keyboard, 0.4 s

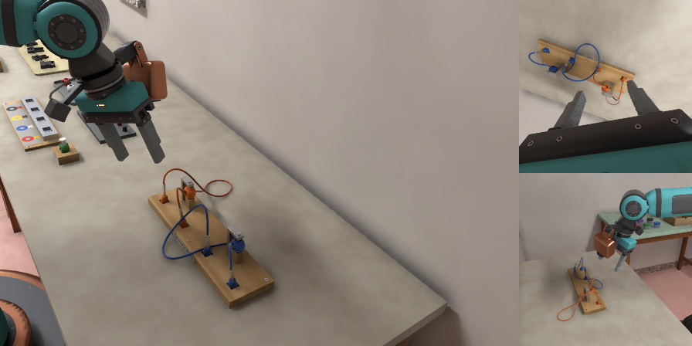R -172 403 652, 32 95 4, -86 27 43, 70. Camera 566, 4 55 84, 100 -7 0

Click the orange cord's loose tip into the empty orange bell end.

esc
